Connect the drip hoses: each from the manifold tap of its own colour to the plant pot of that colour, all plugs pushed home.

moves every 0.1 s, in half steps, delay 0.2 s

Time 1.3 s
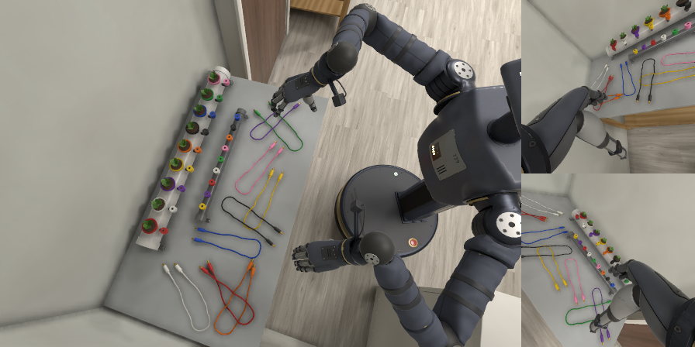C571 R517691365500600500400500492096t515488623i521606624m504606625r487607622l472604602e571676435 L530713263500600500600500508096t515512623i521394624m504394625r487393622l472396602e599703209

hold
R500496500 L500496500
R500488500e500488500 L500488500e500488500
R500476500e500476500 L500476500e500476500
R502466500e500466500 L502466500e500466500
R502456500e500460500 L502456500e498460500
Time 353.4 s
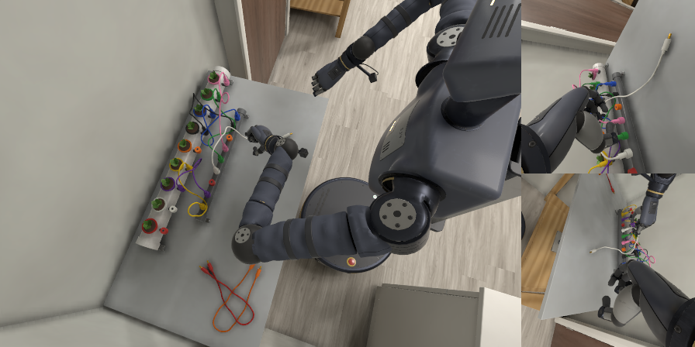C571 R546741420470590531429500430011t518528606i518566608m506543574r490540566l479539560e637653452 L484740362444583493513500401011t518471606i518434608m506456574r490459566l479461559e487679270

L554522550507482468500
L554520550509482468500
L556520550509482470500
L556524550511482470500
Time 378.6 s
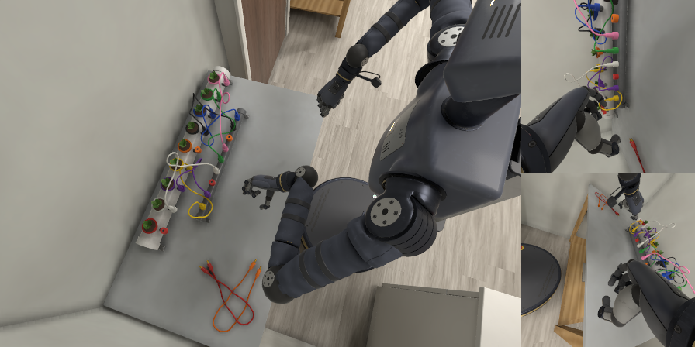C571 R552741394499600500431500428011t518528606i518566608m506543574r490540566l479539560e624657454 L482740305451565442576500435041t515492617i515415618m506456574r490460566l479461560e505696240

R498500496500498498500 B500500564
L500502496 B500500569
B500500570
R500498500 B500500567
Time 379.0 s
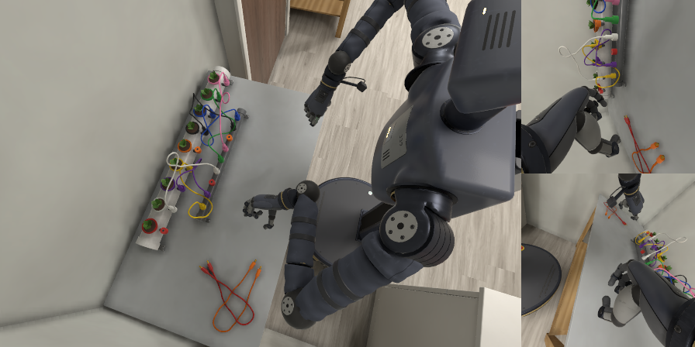C571 R539741383500600500445500416011t518528606i518566608m506543574r490540566l479539560e598657456 L486740284462565434587500450041t515492617i515415618m506456574r490460566l479461560e520696223

B500500559
B500500547
L500498502 B500500533
R502500502 B500500517
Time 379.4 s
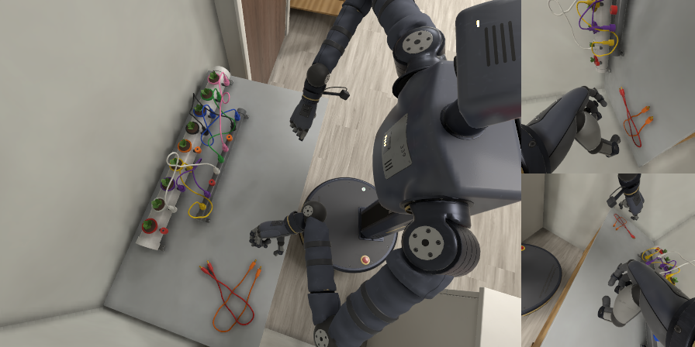C571 R528741370500600500461500408011t518528606i518566608m506543574r490540566l479539560e573657453 L493740263474565429594500466041t515492617i515415618m506456574r490460566l479461560e538696210

R502500504 L498498504
R502500504500502500500
L500500502
hold
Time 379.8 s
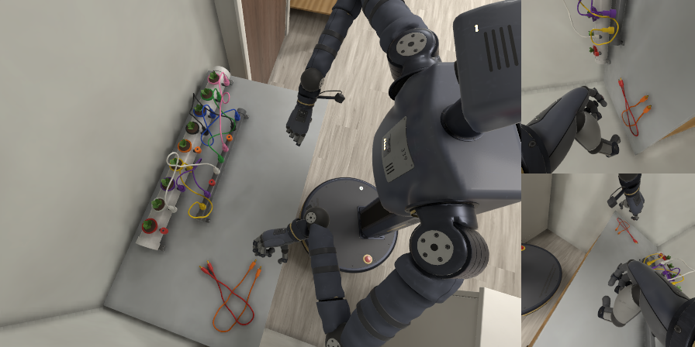C571 R526741368500600500463500407011t518528606i518566608m506543574r490540566l479539560e570657452 L495740260476565428595500469041t515492617i515415618m506456574r490460566l479461560e541696209

hold
L488502494504492498500t500499499i500502498
L474502489510486498500t501490490i501510490
L461504483516478497500t501488490i501512490
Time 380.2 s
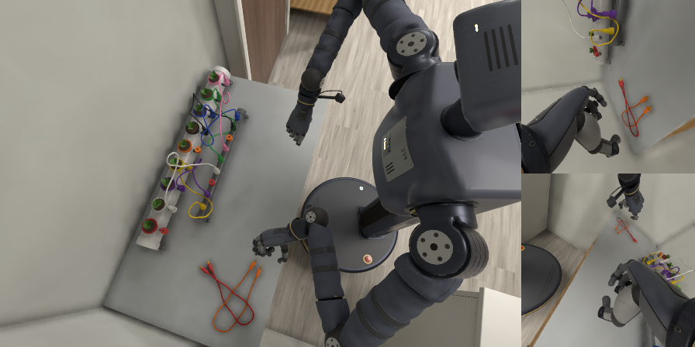C571 R526741368500600500463500407011t518528606i518566608m506543574r490540566l479539560e570657452 L494740260478566428596500471041t515492617i515415617m506456574r490460566l479461560e541696209

L455506480520472497500t501490492i501510493
L453506480520470497500t501492497i501508498
L455506480520470497500t500499500i499494500
L455506480522470499500t499512509i498486510
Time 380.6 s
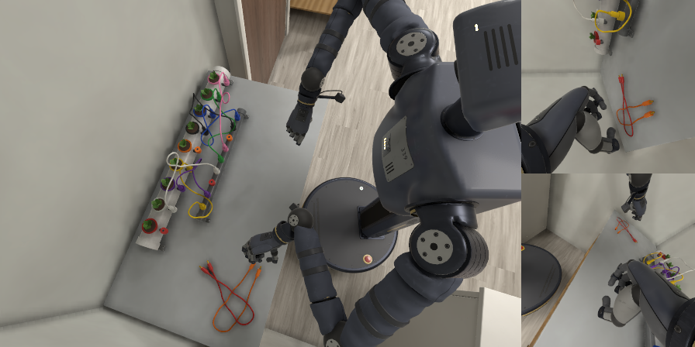C571 R526741368500600500463500407011t518528606i518566608m506543574r490540566l479539560e570657452 L485742256493575435599500489021t516479607i517429608m506456574r490460566l479461560e540696210

L455506480522468501500t498514510
L457506478520468501500t499511508e490498506
L455508480520470503500t498504503
L455508480520470505500
